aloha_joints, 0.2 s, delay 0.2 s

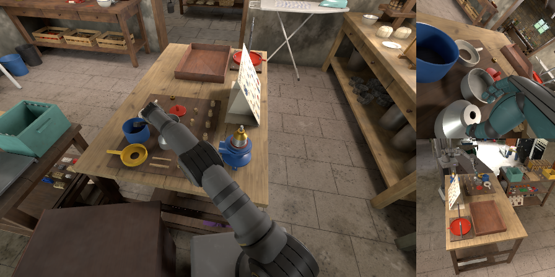R joints -36 66 -11 43 -18 44 49, 642 293 113, 0 0 -100, 100 -10 0, 49, tips 13 8 105, 18 70 105, 3 71 105. Torso joints 572. Base. Head -6 49. Camera 18 152 741, 66 -7 -75, -10 -99 0
[-0.624, 1.158, -0.196, 0.743, -0.311, 0.760, 0.863, 0.61, 0.013, 0.008, 0.105, 0.018, 0.070, 0.105, 0.003, 0.071, 0.105, 0.572, 0.000, 0.000, 0.000, -0.101, 0.852]

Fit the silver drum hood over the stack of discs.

[-0.642, 1.176, -0.216, 0.781, -0.322, 0.707, 0.903, 0.62, 0.013, 0.008, 0.105, 0.018, 0.070, 0.105, 0.003, 0.070, 0.105, 0.572, 0.000, 0.000, -0.001, -0.101, 0.851]
